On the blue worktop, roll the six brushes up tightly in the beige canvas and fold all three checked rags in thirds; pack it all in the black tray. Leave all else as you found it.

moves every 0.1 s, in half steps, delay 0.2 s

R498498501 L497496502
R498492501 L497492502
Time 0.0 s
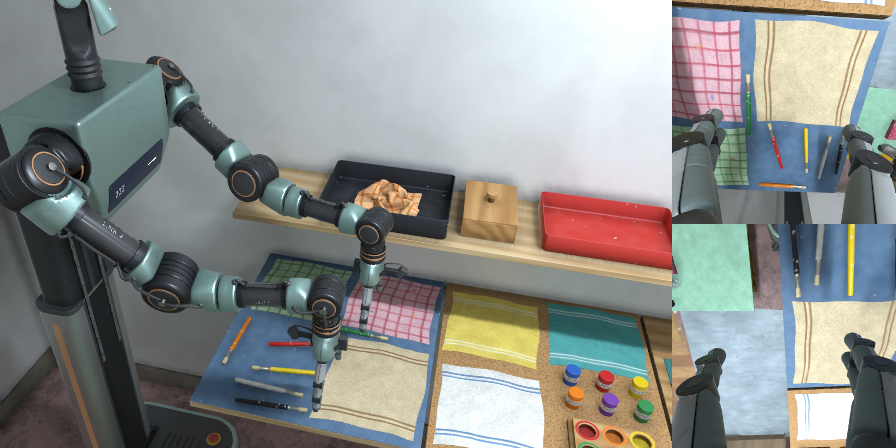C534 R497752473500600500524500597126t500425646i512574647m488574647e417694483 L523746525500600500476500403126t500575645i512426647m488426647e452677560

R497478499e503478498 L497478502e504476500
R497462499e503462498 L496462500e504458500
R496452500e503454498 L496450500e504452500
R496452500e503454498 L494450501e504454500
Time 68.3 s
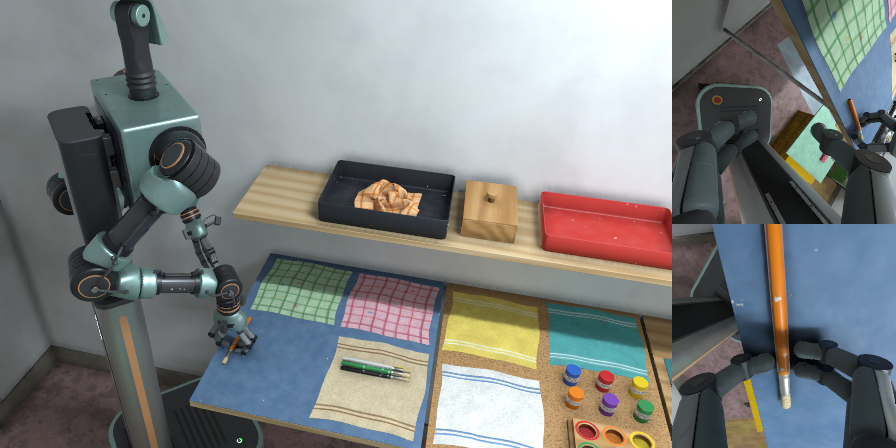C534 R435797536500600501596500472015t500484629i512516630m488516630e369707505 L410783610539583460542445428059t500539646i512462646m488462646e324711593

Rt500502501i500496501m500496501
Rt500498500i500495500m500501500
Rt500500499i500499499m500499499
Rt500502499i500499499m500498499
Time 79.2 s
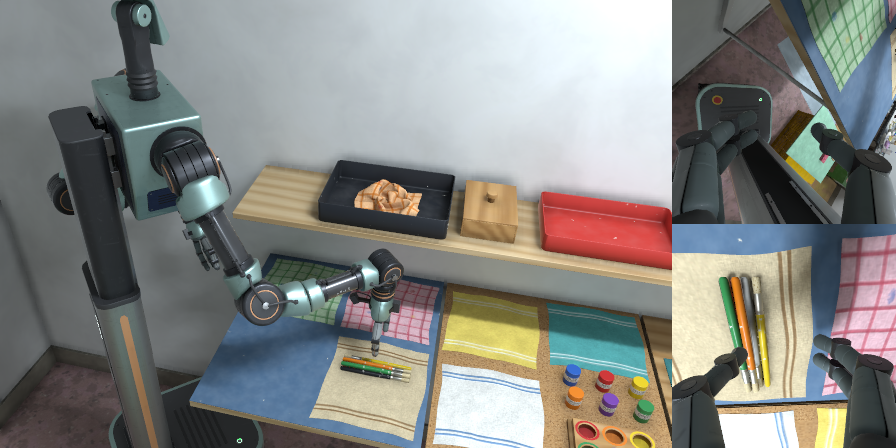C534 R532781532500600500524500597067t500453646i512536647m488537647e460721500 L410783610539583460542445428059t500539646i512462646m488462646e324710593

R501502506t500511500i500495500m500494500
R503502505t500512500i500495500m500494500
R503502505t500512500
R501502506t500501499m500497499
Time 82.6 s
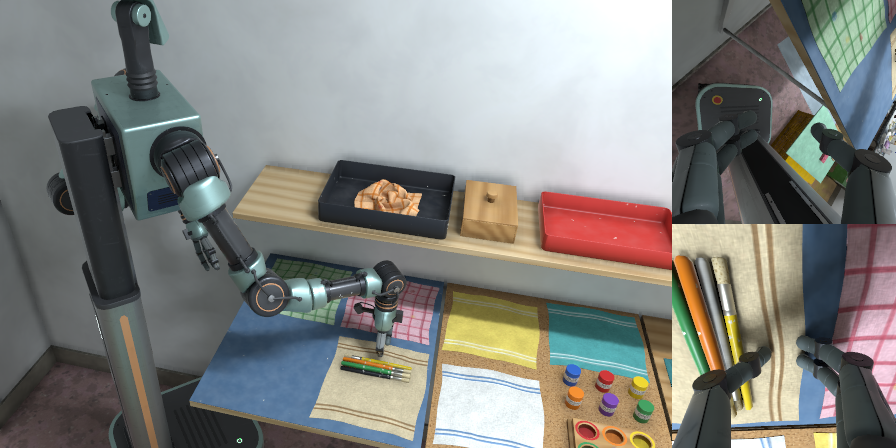C534 R535793536500600500524500597021t500481644i512519645m488519645e461722509 L410783610539583460542445428059t500539646i512462646m488462646e324711593

R497498495t500507498i500493498m500493498
R497498495t500505499i500494499m500494499
R497498495t500491506i500506504m500506504
Rt500493504i500505503m500505503
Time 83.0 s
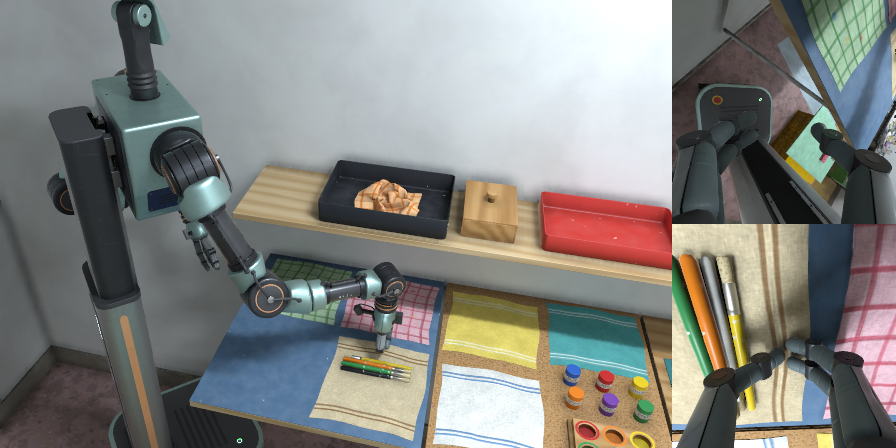C534 R535793535500600500524500597000t500494640i512508643m488508643e461722508 L410783610539583460542445428059t500539646i512462646m488462646e324711593

R496496498t500494504i500504503m500504503
R495496496t500499501i500501501m500501501
R497498495t500506498i500495499m500496499
R497498495t500503501i500496501m500496501
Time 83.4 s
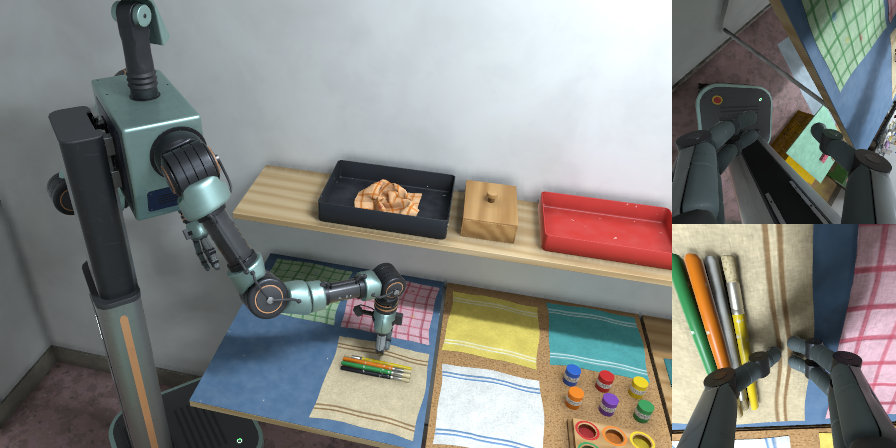C534 R534793534500600500524500597007t500488644i512512646m488512646e461722507 L410783610539583460542445428059t500539646i512462646m488462646e324710593

R496498493
Rt500501502i500497501m500497501
Rt500503501i500495500m500495500
R499500498t500504500i500494500m500495500
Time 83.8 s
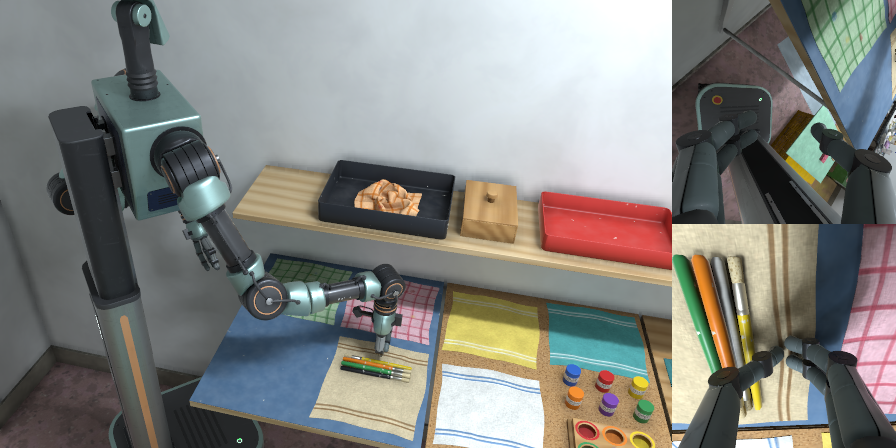C534 R534793533500600500524500597001t500491645i512508647m488509647e460722506 L410783610539583460542445428059t500539646i512462646m488462646e324710593

Rt500505500i500495500m500495500
Rt500505500i500495500m500495500
Rt500504498i500496498m500496498
Rt500511495i500491496m500491496
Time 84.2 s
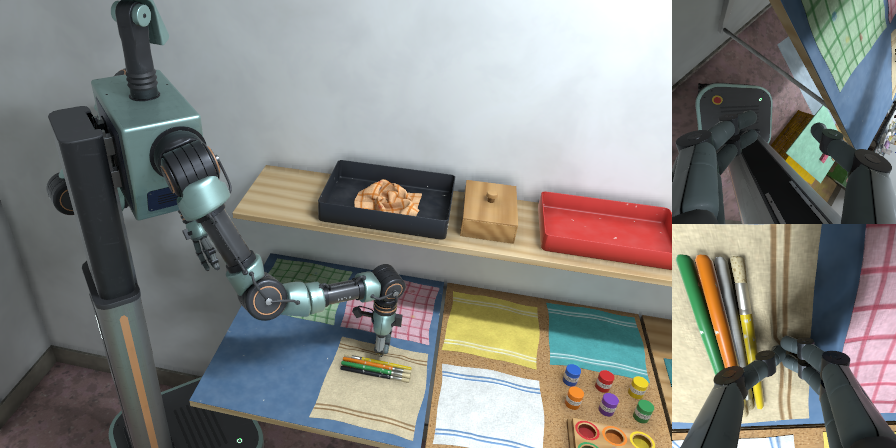C534 R534793533500600500524500597000t500494646i512504647m488504647e461722506 L410783610539583460542445428059t500539646i512462646m488462646e324710593

Rt500516491i500486493m500487493
Rt500517491m500487494
Rt500515492
hold
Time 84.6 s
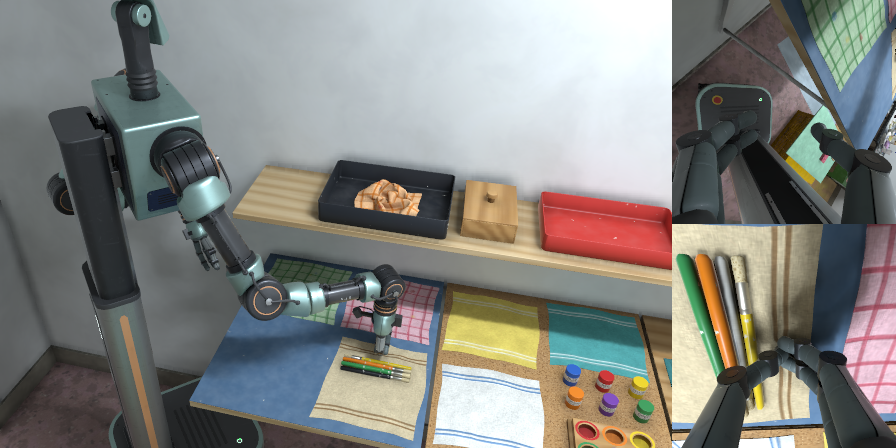C534 R534793533500600500524500597000t500498645i512501646m488502646e461722506 L410783610539583460542445428059t500539646i512462646m488462646e324711593

R498498501
R497492499
R497486499
R499484498i500488494
R499484498
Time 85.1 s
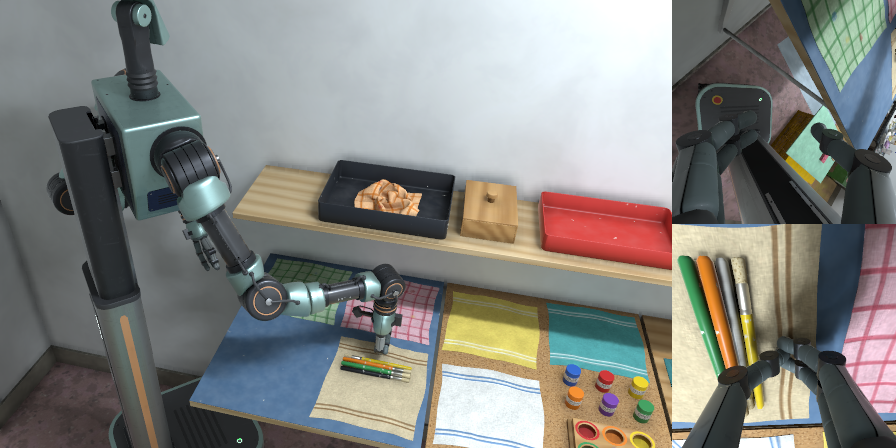C534 R534792532500600500524500597000t500498645i512501646m488501646e460722505 L410783610539583460542445428059t500539646i512462646m488462646e324711593

R497486499
R497488499t500497501i500503500m500503500
hold
Ri500503500m500502500
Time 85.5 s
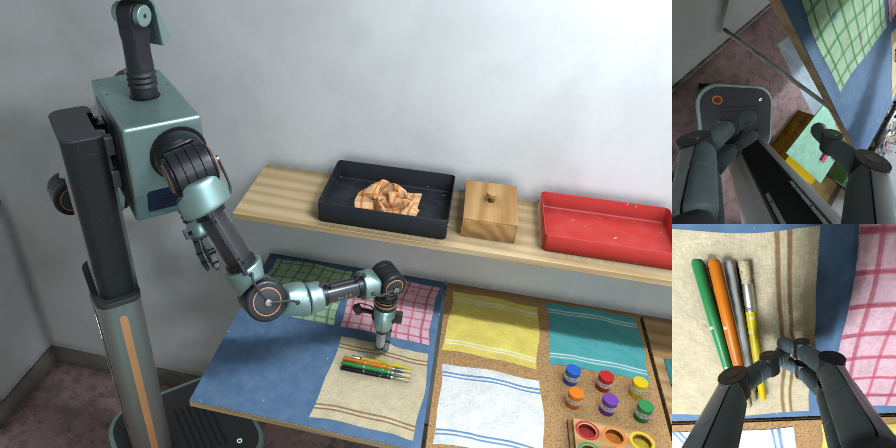C534 R534789532500600500524500597000t500497645i512501646m488502646e460721504 L410783610539583460542445428059t500539646i512462646m488462646e324710593

Rt500501499i500500499m500499499
R498496501t500499500i500501500m500499500
Rt500499500i500500501
Rt500500499i500499500m500499500
Ri500499500
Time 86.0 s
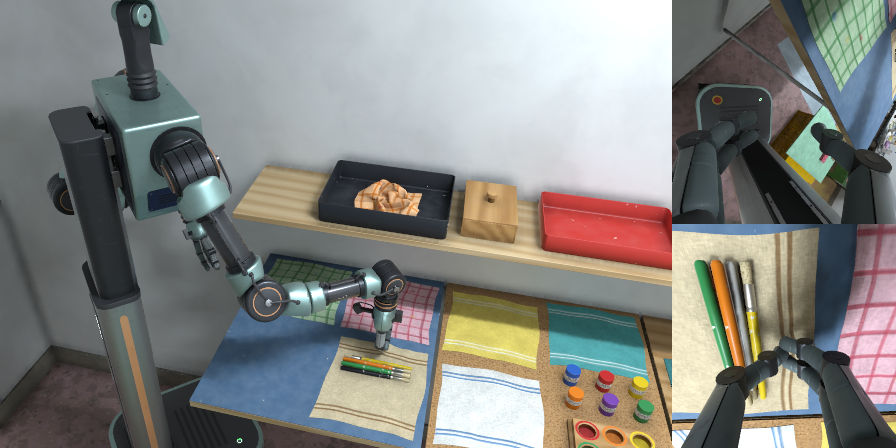C534 R534789532500600500524500597000t500496645i512503646m488504646e460721504 L410783610539583460542445428059t500539646i512462646m488462646e324710593

Ri500501500
Ri500500499
hold
Rm500499499
R500494500500504500500t500498501i500503501m500502500
R504486502500510500500t500483503i500517503m500516502
R507478505500518500500t500473502i500532502m500526502
R509476504500526500500t500471500i500534500m500529500
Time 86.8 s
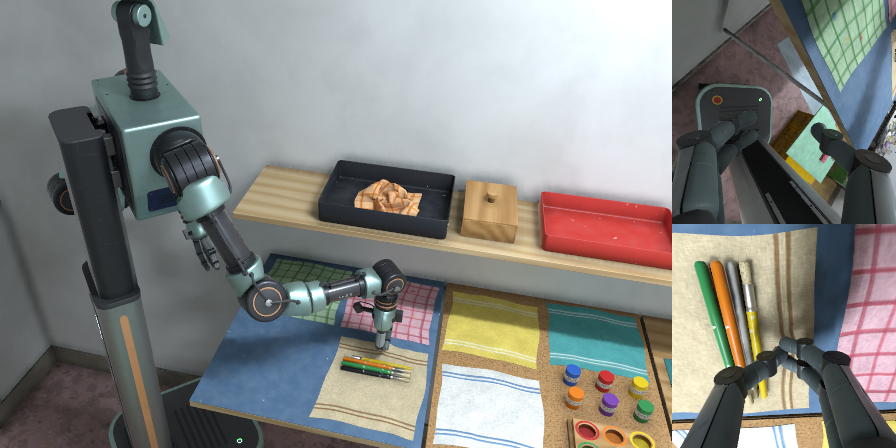C534 R535788532500600500527500596000t500492645i512507646m488506647e461721504 L410783610539583460542445428059t500539646i512462646m488462646e324710593

R512480505500530500500t500476499i500523499m500522499
R513490502500532500500t500486499m500515499
R512498500500532500500
R513498499500532500500t500499500
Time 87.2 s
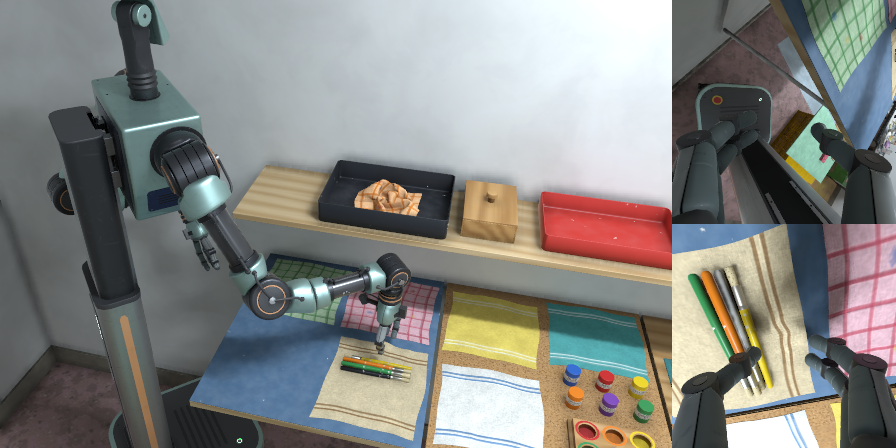C534 R537784533500600500547500588058t500461646i512538647m488535647e463720505 L410783610539583460542445428059t500539646i512462646m488462646e324710593

R513498499500534500500
R513498499500534500500
R514498501499534498500
R514498501499534498500
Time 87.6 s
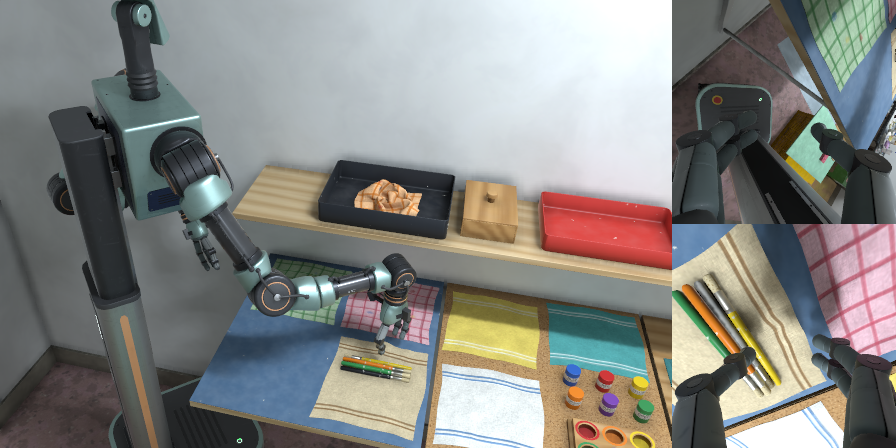C534 R541784533499600500568500574062t500460646i512539647m488539647e466719507 L410783610539583460542445428059t500539646i512462646m488462646e324710593

R512498500500532500500
R513498499500532500500
R512498497500534500500
R513498499500534500500
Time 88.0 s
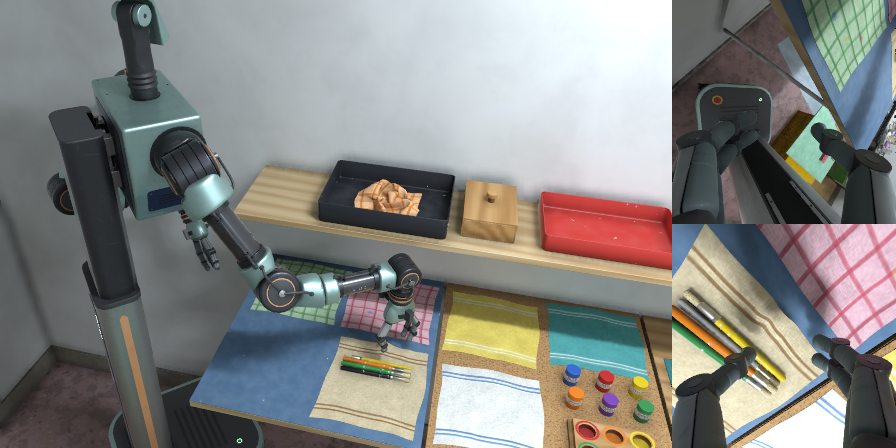C534 R544785533500600500584500554062t500460646i512539647m488539647e469718509 L410783610539583460542445428059t500539646i512462646m488462646e324710593

R513498499500532500500
R512498500499532498500
R512496500499534498500
R512498500500534500500
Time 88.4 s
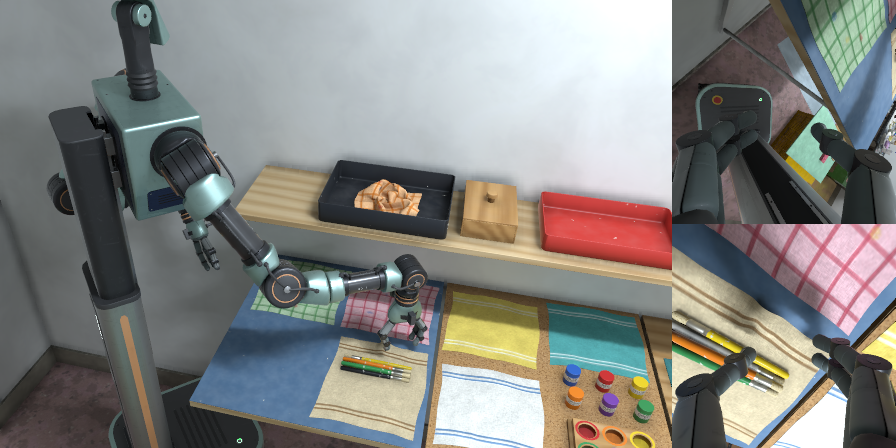C534 R547784532500600500595500531062t500460646i512539647m488539647e472716511 L410783610539583460542445428059t500539646i512462646m488462646e324710593

R514498501500532500500
R513498499500532500500
R512498500500532500500
R512502500500532500500
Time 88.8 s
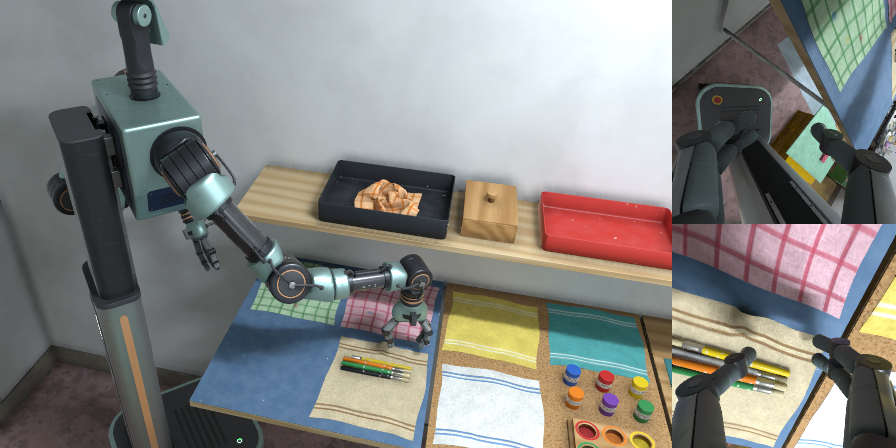C534 R551785532500600500600500507062t500460646i512539647m488539647e475714513 L410783610539583460542445428059t500539646i512462646m488462646e324710593

R510506501499528498500
R507510500499526498500
R504512500500522500500
R504508500502516499500
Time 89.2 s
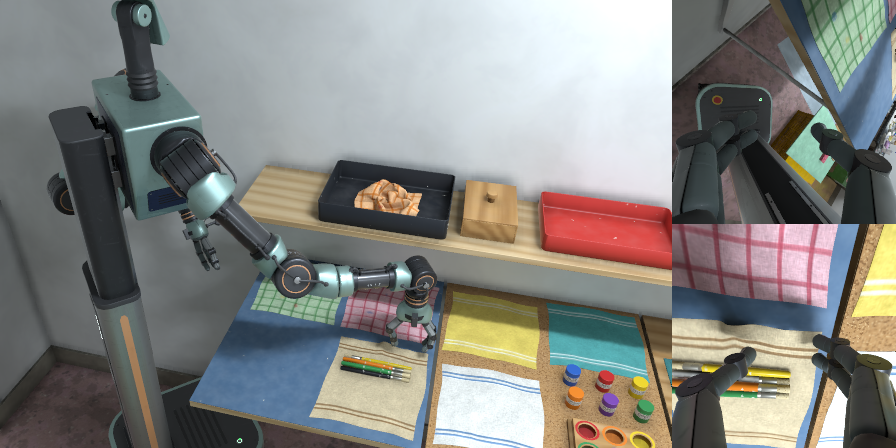C534 R553787532500600500599500484062t500460646i512539647m488539647e477713515 L410783610539583460542445428059t500539646i512462646m488462646e324710593

R502508499500510500500
R500510500
R498512501
R498514501
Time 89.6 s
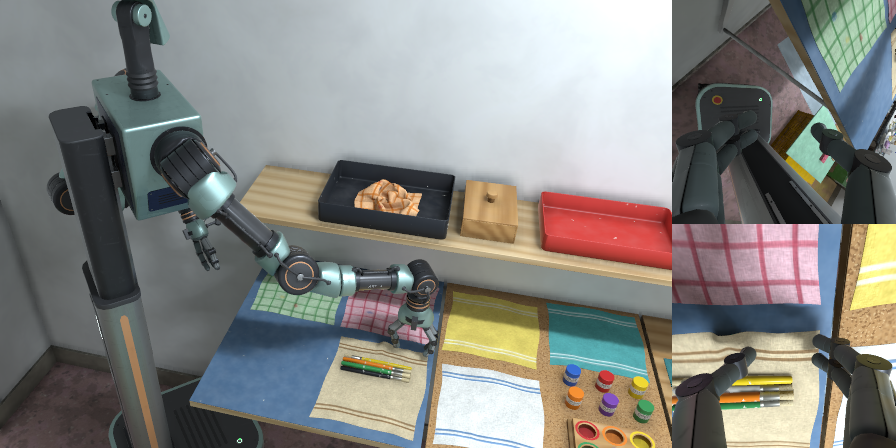C534 R554789532499600500597501476062t500460646i512539647m488539647e479711517 L410783610539583460542445428059t500539646i512462646m488462646e324710593

R497514499
R497512499
R498506501
hold
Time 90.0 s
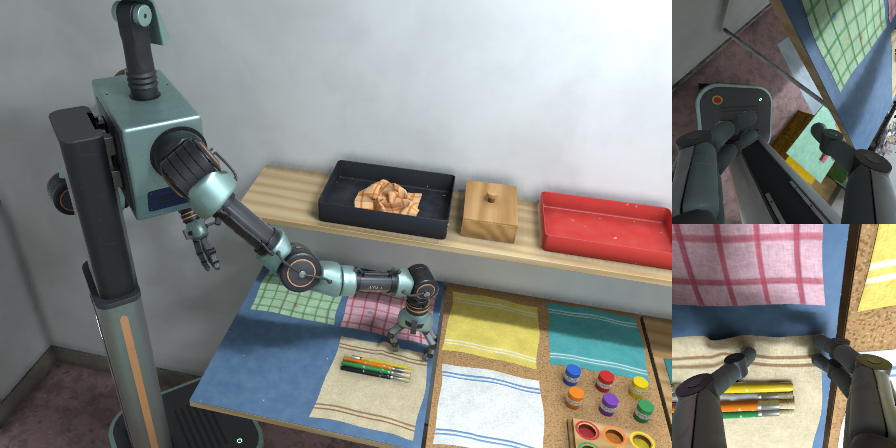C534 R554793532499600500597501476062t500460646i512539647m488539647e480711518 L410783610539583460542445428059t500539646i512462646m488462646e324710593

hold
R497500502t500502500i500498500m500498500
R494500501t500506499i500495499m500495499
R492500502t500502500i500499500m500499500
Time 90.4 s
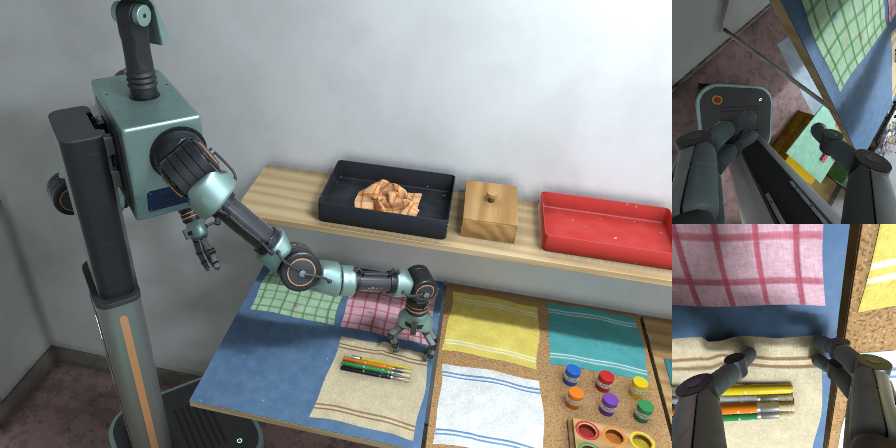C534 R554793532500600500597500476061t500460646i512539647m488539647e480711518 L410783610539583460542445428059t500539646i512462646m488462646e324710593

R491500501t500506499i500495499m500495499
R491500501t500502500i500497500m500497500
R491500501t500504500
R492498502t500508499i500493500m500493500
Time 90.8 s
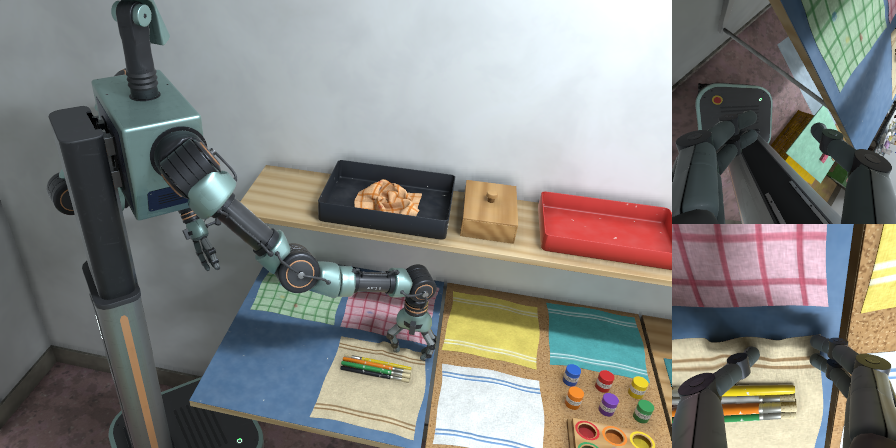C534 R553793533500600500597500477052t500466645i512535646m488535646e479712518 L410783610539583460542445428059t500539646i512462646m488462646e324711593

R492498502t500515497i500489499m500488499
R494498501t500516496i500487498m500487498
R493498500t500514497i500487498m500487498
R493498500
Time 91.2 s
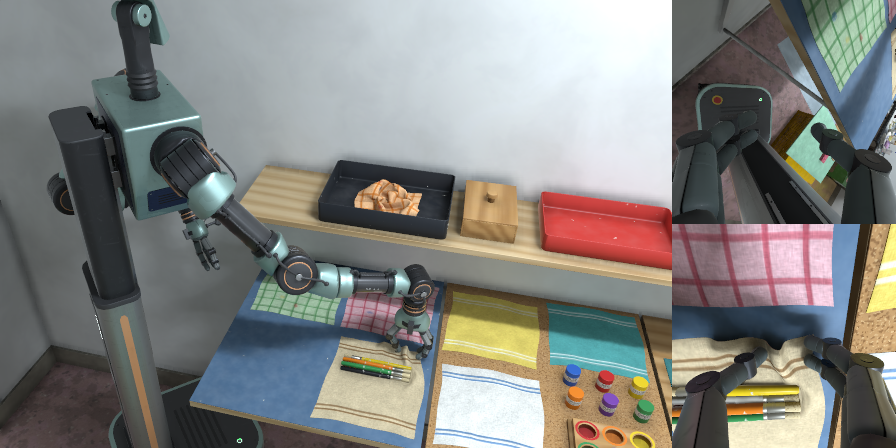C534 R552793533500600500597500476029t500479643i512525645m488525645e477713517 L410783610539583460542445428059t500539646i512462646m488462646e324711593

R494498501t500503500
R494496501t500498502i500500501m500500501
R494496501t500493503i500503502m500503502
R494498501t500491503i500505502m500505502
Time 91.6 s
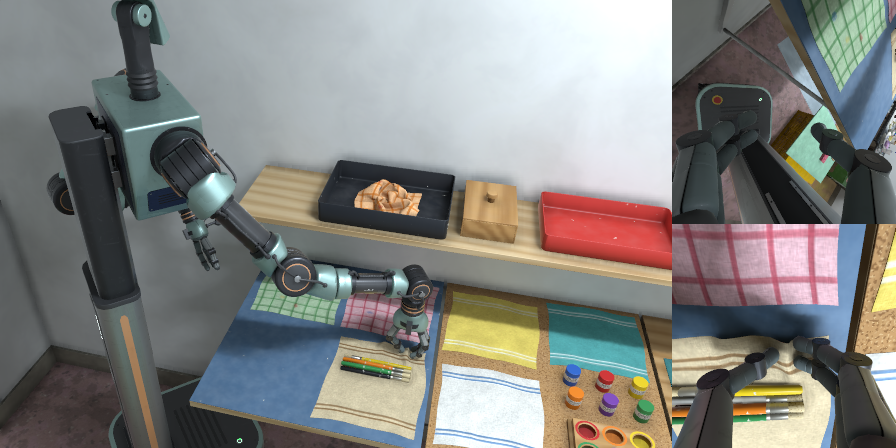C534 R551793533499600500597501477015t500486642i512517644m488518644e476714517 L410783610539583460542445428059t500539646i512462646m488462646e324710593

R494498501t500492503
Ri500504501m500503501
Rt500498501i500503501m500503501
hold
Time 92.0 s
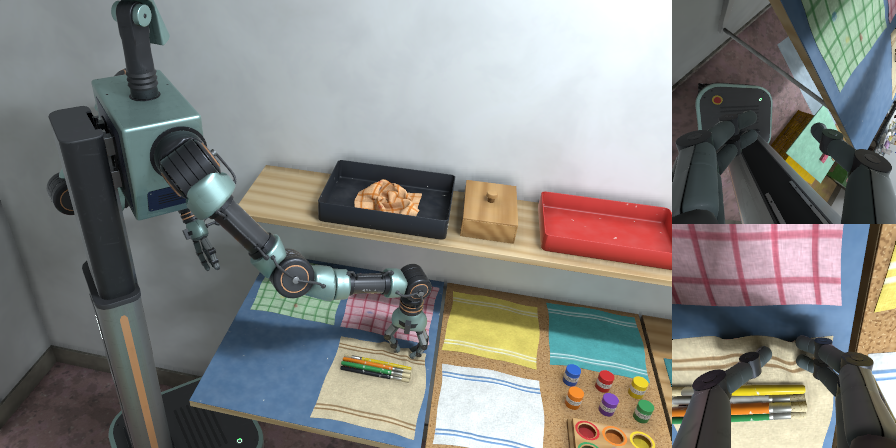C534 R550793533500600500597500477028t500477645i512522646m488522646e476714516 L410783610539583460542445428059t500539646i512462646m488462646e324710593

Rt500499500i500502501
hold
R497498499t500496500i500506501m500506501
R497494499t500488500i500516500m500516500
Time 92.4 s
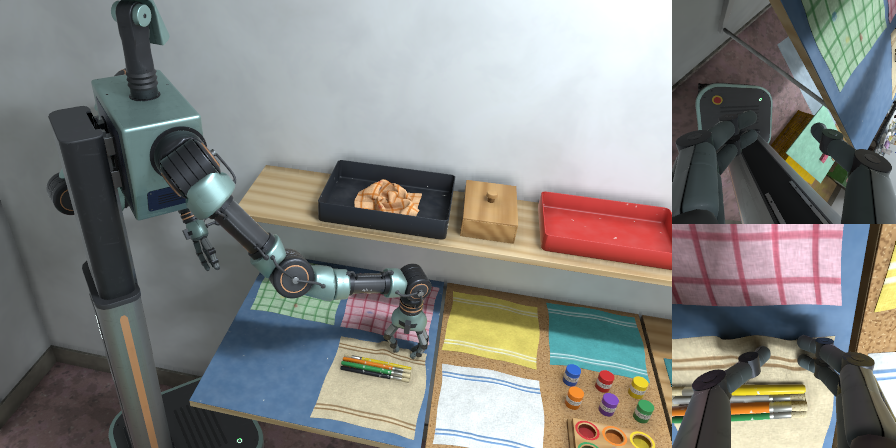C534 R550793533500600500597500477030t500476646i512523646m488523646e476714516 L410783610539583460542445428059t500539646i512462646m488462646e324710593

R498488501t500480500i500527499m500526499
R498482501t500475500i500529499m500527499
R498480501t500475499i500526499m500525499
R497482499t500477500i500519500m500519500
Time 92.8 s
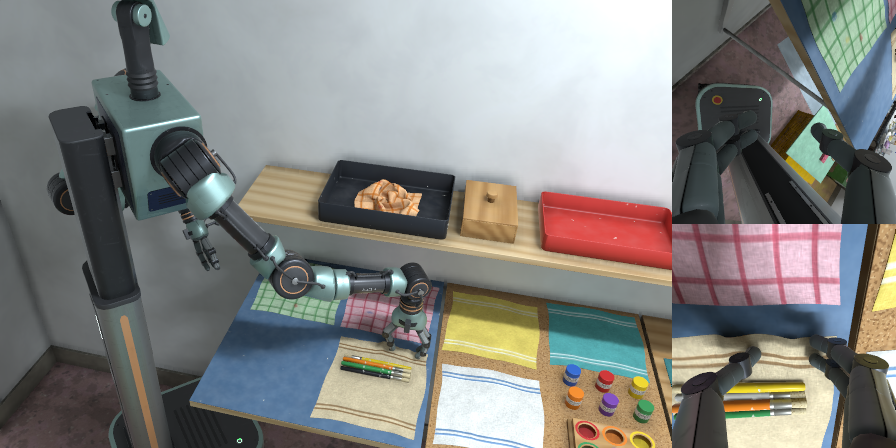C534 R550791533499600500597500476071t500458646i512546647m488545647e475715515 L410783610539583460542445428059t500539646i512462646m488462646e324711593

R498482501i500510500
R498488501t500492500
R496494500i500501500
hold
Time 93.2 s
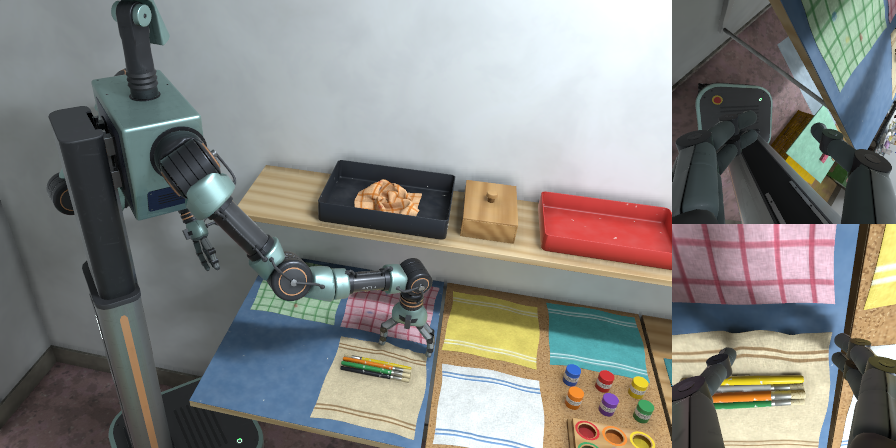C534 R550788533499600500597501477111t500435646i512563647m488563647e475715514 L410783610539583460542445428059t500539646i512462646m488462646e324710593

hold
R496498500
hold
R496498500
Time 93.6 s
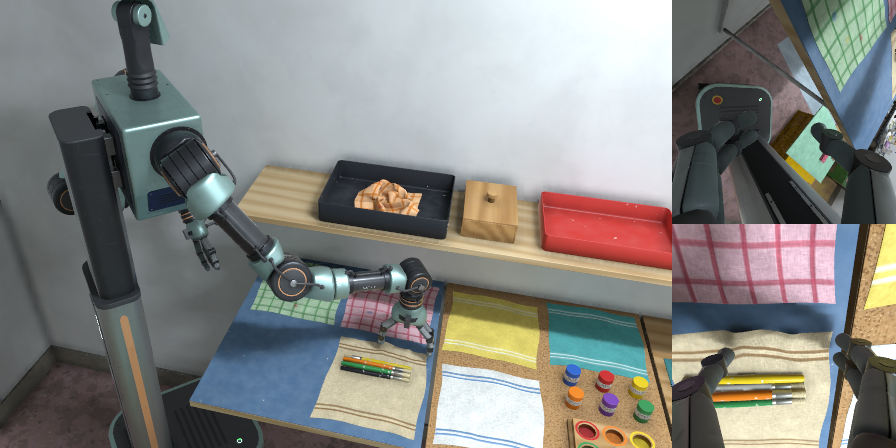C534 R550788533499600500597501477112t500435646i512564647m488564647e474715514 L410783610539583460542445428059t500539646i512462646m488462646e324710593

R496498500
R494496501
hold
hold
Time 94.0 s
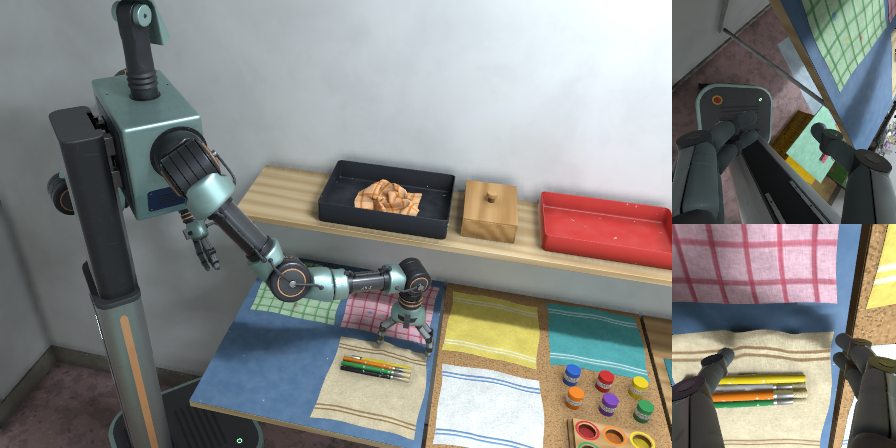C534 R549788533499600500597501476112t500435646i512564647m488564647e474715514 L410783610539583460542445428059t500539646i512462646m488462646e324711593

R496498500
hold
R496498500
R497496502
hold
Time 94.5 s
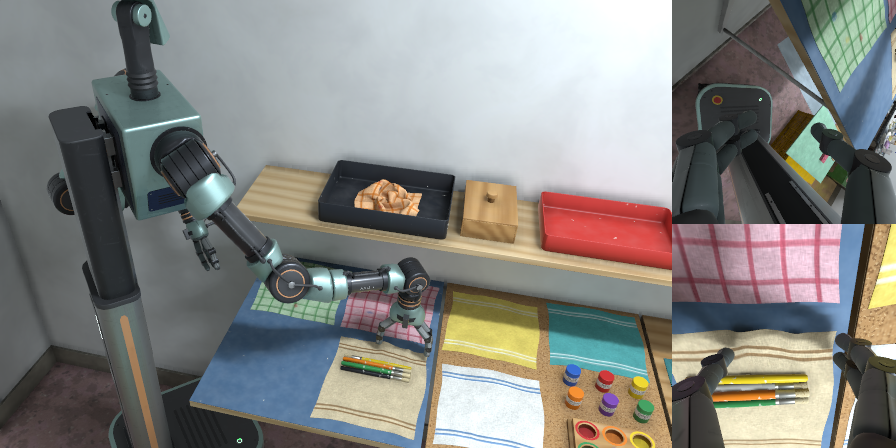C534 R549788534499600500597501476112t500435646i512564647m488564647e473716514 L410783610539583460542445428059t500539646i512462646m488462646e324710593

R494498501
hold
hold
R496498500
hold
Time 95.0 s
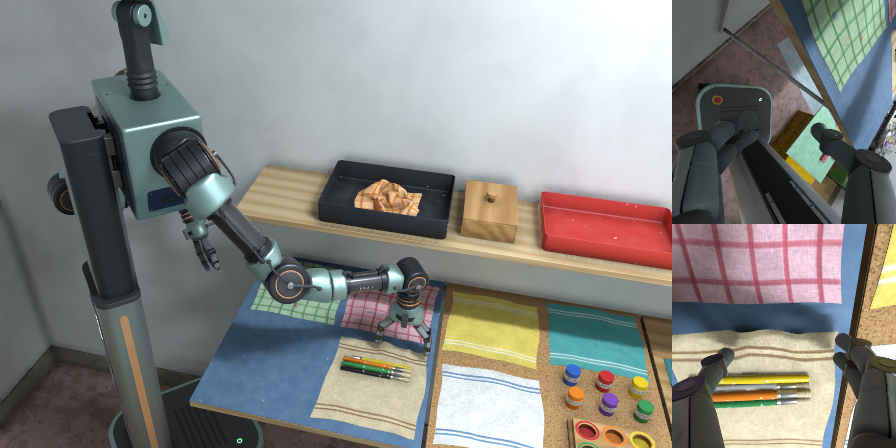C534 R548788534499600500597501476112t500435646i512564647m488564647e473716513 L410783610539583460542445428059t500539646i512462646m488462646e324710593

R494498501
hold
hold
R497504499
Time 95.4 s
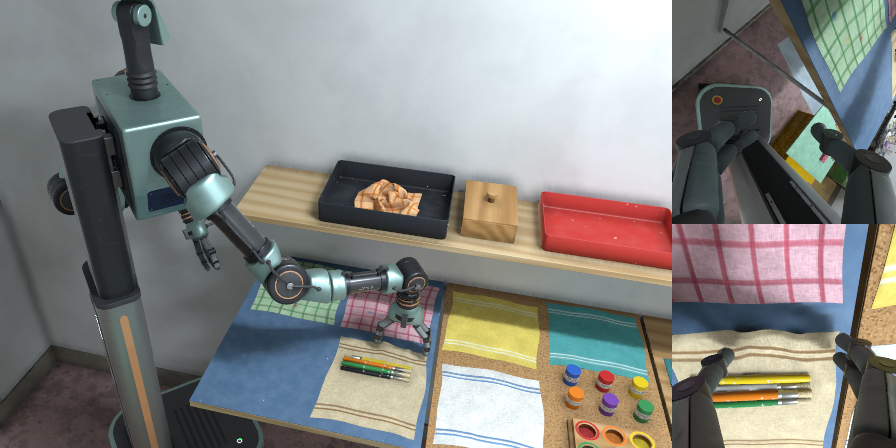C534 R548788534499600500597501477112t500435646i512564647m488564647e472716513 L410783610539583460542445428059t500539646i512462646m488462646e324710593

R497510499
R498514501
R498514501
R497512502
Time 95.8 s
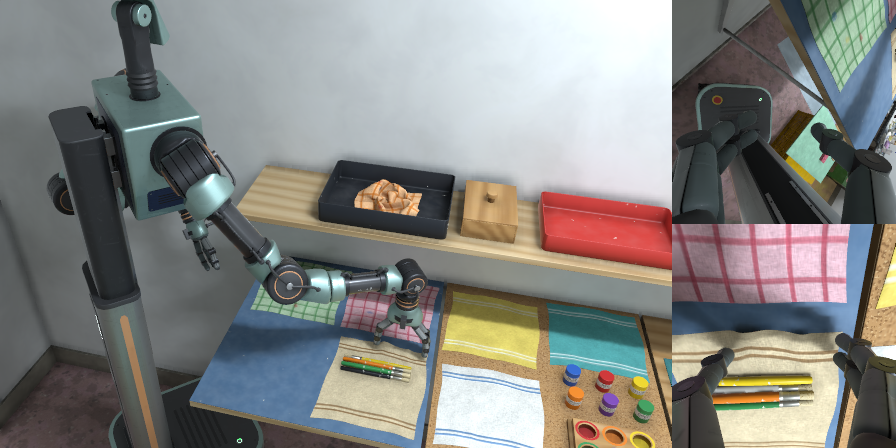C534 R547790534499600500597501476112t500435646i512564647m488564647e472716514 L410783610539583460542445428059t500539646i512462646m488462646e324710593

R497510502
R498504501
hold
hold
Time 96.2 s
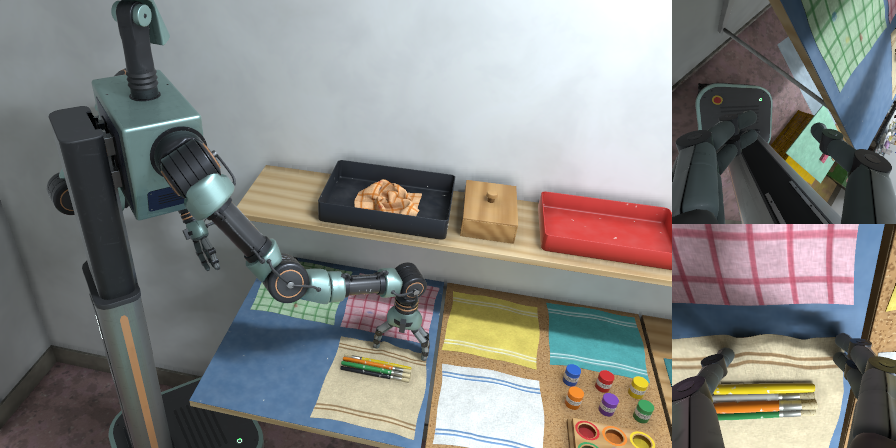C534 R547793534499600500597501477112t500435646i512564647m488564647e473716515 L410783610539583460542445428059t500539646i512462646m488462646e324710593

R496498500t500504500i500498500m500498500
R493498500t500510501i500493501m500493501
R493498500t500516502i500488502m500488502
R494498501t500518501i500486502m500486502
R492500502t500514500i500488501m500488501
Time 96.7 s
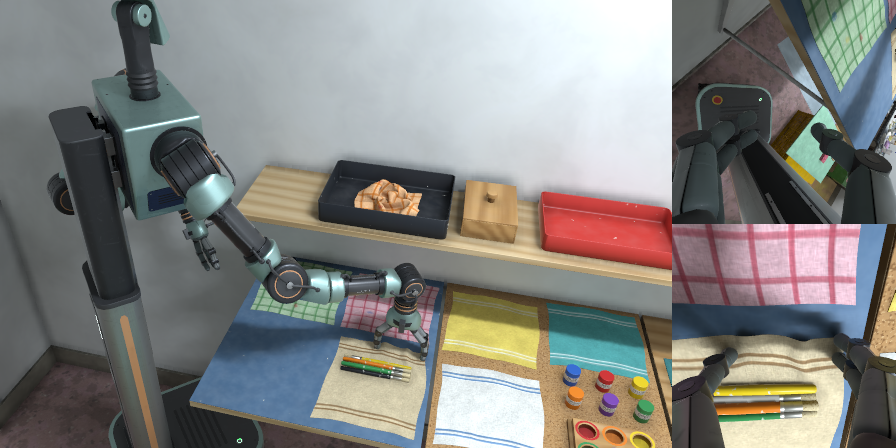C534 R547793534500600500597500477098t500444647i512559647m488559647e472717514 L410783610539583460542445428059t500539646i512462646m488462646e324710593

R491502501t500510499i500491500m500491500
R491502501t500507499i500492500m500492500
R491502501t500508498i500491499m500491499
R492502502
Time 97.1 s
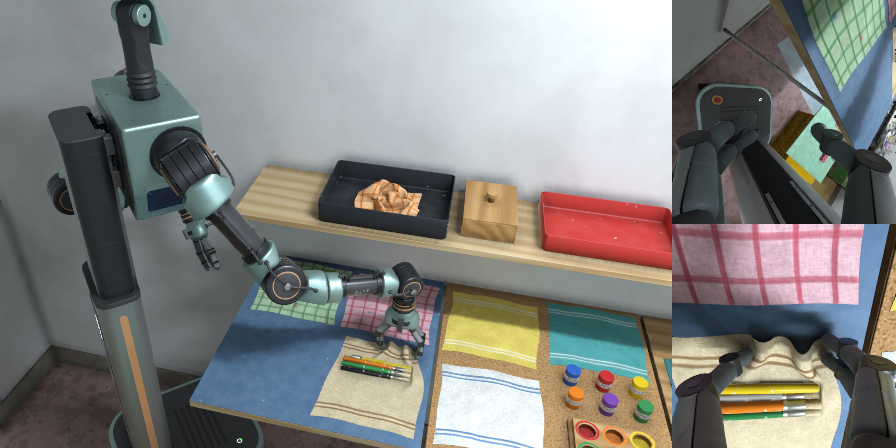C534 R546792534500600500597500476073t500458646i512547648m488548648e471717514 L410783610539583460542445428059t500539646i512462646m488462646e324710593

R492502502t500502499
R492500502t500497500i500500499m500500499
R491500501t500494501
R491500501t500489501i500506500m500506500
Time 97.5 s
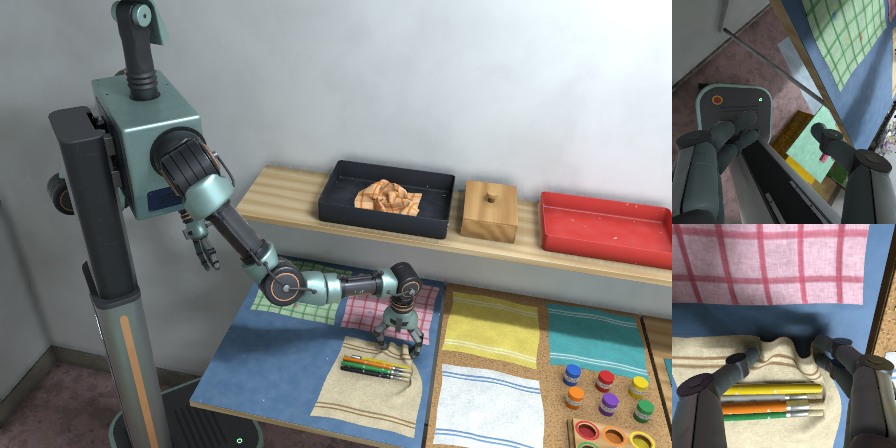C534 R545793535500600500597500477062t500462645i512541647m488542647e470718513 L410783610539583460542445428059t500539646i512462646m488462646e324711593

R491500501t500494500i500502500m500501500
R492498502t500495499i500503500m500503500
R494500501i500502500
Rt500499500i500502500
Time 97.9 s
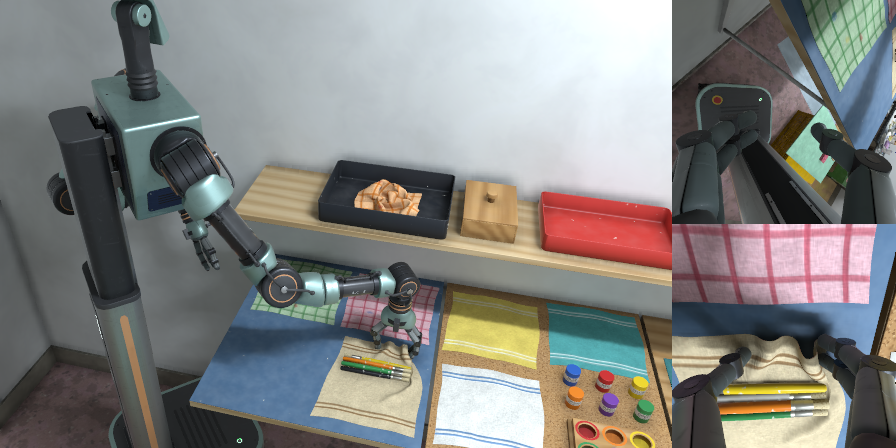C534 R543793535500600500597500476074t500454646i512545647m488545647e469719513 L410783610539583460542445428059t500539646i512462646m488462646e324711593

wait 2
R500498500t500502500i500499500m500498500
R503498498t500507500i500495500m500494500
R506500499t500505500
R506498499t500505500i500495500m500495500
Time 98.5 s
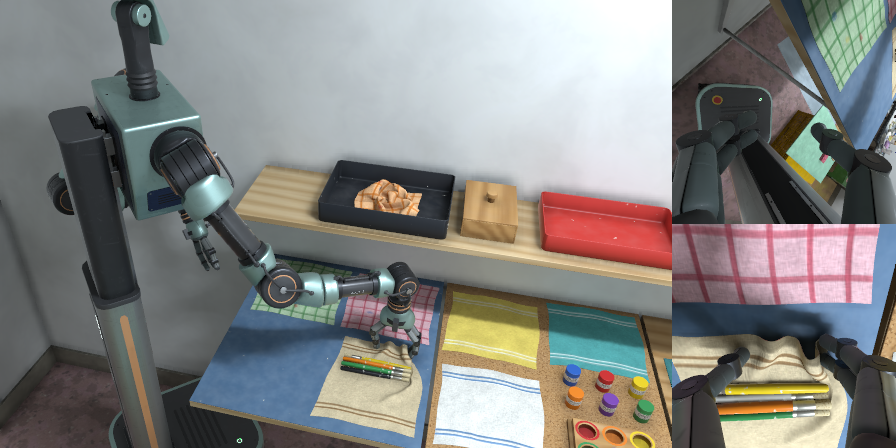C534 R543793535500600500597500476075t500454645i512546646m488546646e469719513 L410783610539583460542445428059t500539646i512462646m488462646e324711593

R503498498t500501500i500499500m500499500
R503500498t500507499i500495500m500495500
R504498500t500514498i500490499m500490499
R504498500t500518497i500486499m500486499
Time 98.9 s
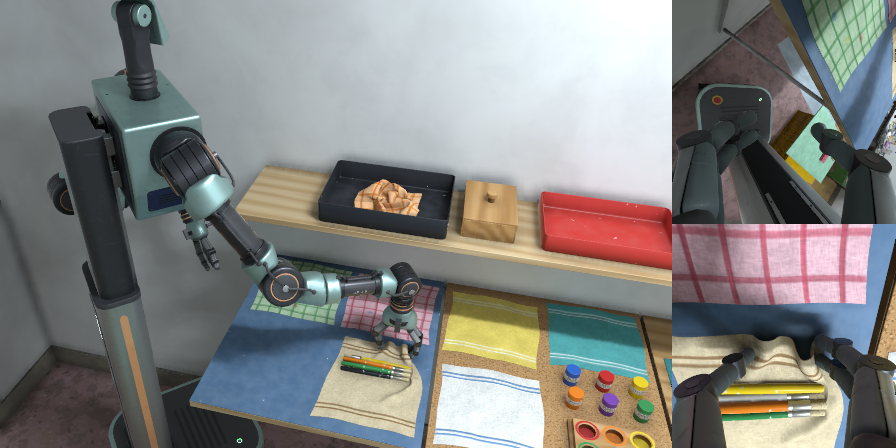C534 R545793535500600500597500476065t500459645i512541646m488541646e470718513 L410783610539583460542445428059t500539646i512462646m488462646e324710593

R504500500t500516497i500486498m500486498
R506498499t500514497i500487498m500487498
R504496500t500510499i500489499m500489499
R503496498
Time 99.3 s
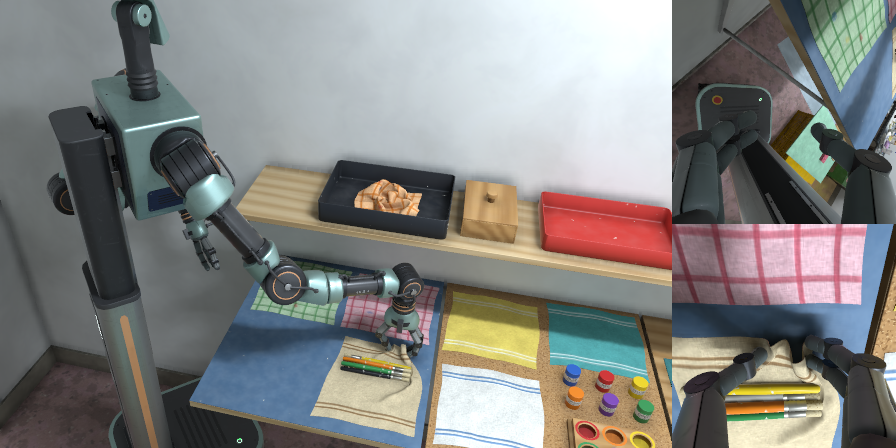C534 R546793534499600500597501476032t500477642i512527645m488527645e472717514 L410783610539583460542445428059t500539646i512462646m488462646e324710593

R503498498t500502501
R505498497t500499502i500499501m500498501
R503498498t500497502i500501501m500501501
R503496498t500494503i500504502m500505502
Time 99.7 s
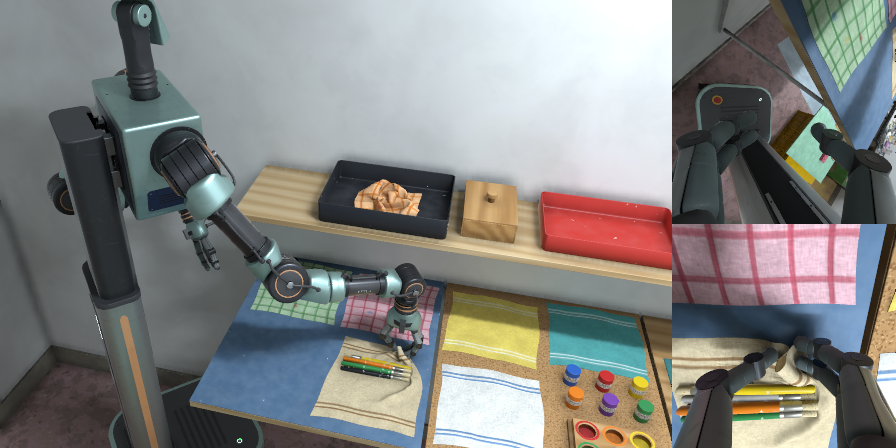C534 R548793534499600500597501477016t500485642i512518644m488518644e473716515 L410783610539583460542445428059t500539646i512462646m488462646e324710593

R504496500t500499501i500501501m500501501
R504498500t500504499i500497500m500497500
R504498500t500511496i500492498m500492498
R503498498t500514495i500489497m500489497
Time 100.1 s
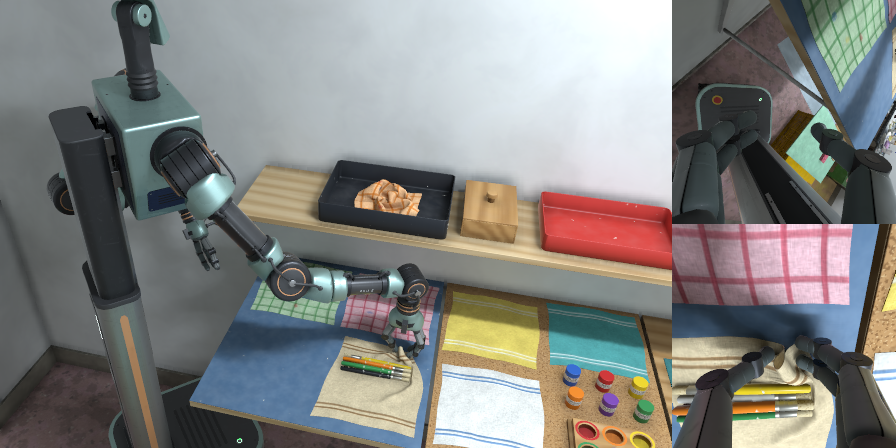C534 R549793534499600500597501476022t500481645i512520646m488521646e474715516 L410783610539583460542445428059t500539646i512462646m488462646e324710593

R503498498t500511496i500490497m500490497
R505498497t500508498i500493498m500493498
R506496499t500505499i500495499m500495499
R504496500t500504499i500496499m500495499
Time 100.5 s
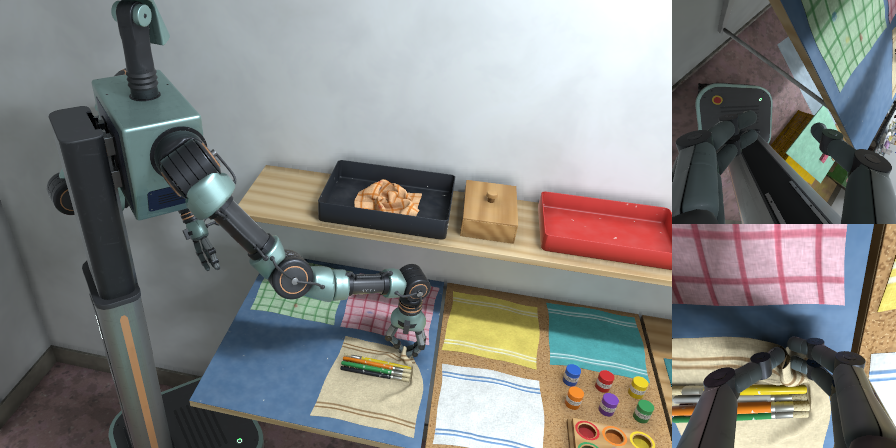C534 R550793533499600500597501477000t500495640i512509643m488510643e476714516 L410783610539583460542445428059t500539646i512462646m488462646e324710593

R503498498t500504499i500496500
R503498498t500505499m500494499
R506496499i500496499
R506496499t500506498i500496499m500493498
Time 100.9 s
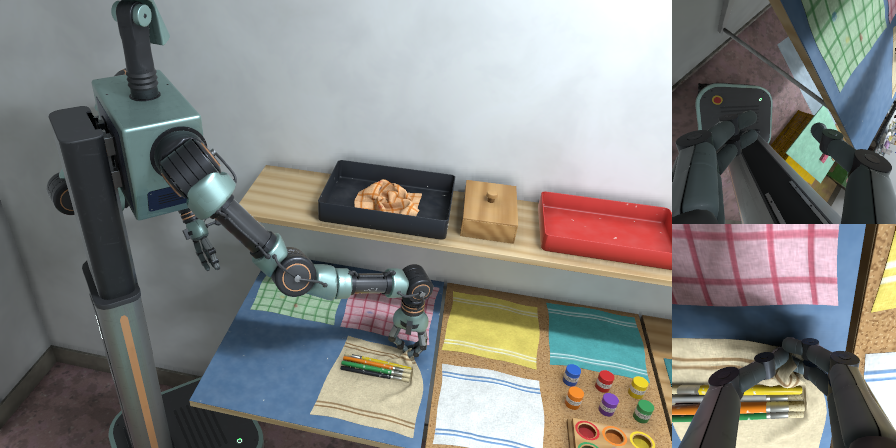C534 R552793533499600500597501476000t500496641i512506643m488509644e477713517 L410783610539583460542445428059t500539646i512462646m488462646e324710593

Rt500507497i500495498m500492497
hold
Rt500507497
hold
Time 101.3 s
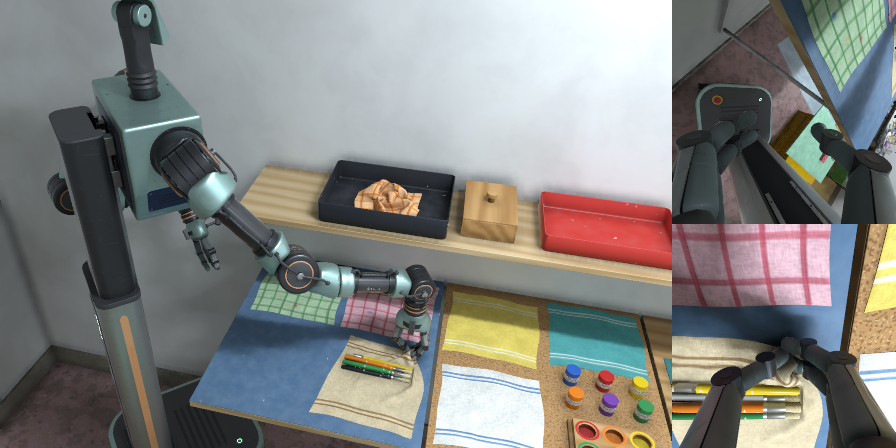C534 R553793533499600500597501477000t500497642i512505643m488508644e478712518 L410783610539583460542445428059t500539646i512462646m488462646e324710593

hold
R498492497508500498500i500495499m500491497
R499484494516500495500t500507497
R498478492519500493500i500495498
R495478491522500494500t500508496i500494498
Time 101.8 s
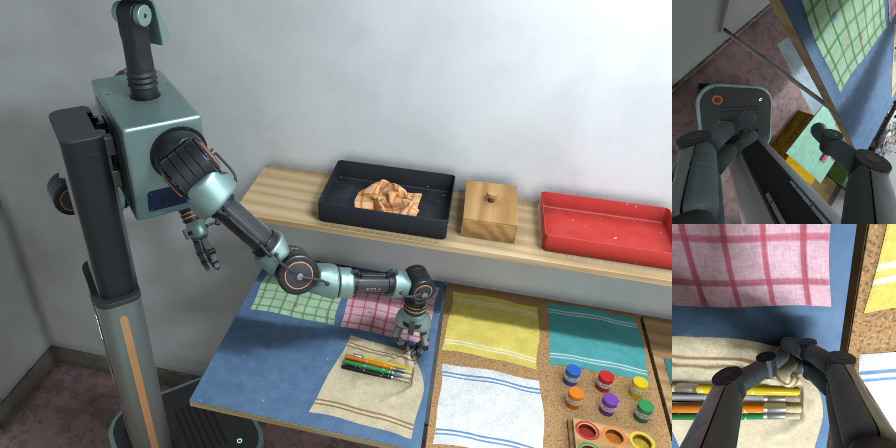C534 R553792532500600504597500477000t500497642i512505644m488508645e477713514 L410783610539583460542445428059t500539646i512462646m488462646e324710593

R495478487525500495500t500509496m500490497
R495478487527500494500m500490496
R494478482530500492500
R492478479531500494500t500510495i500493497m500489495
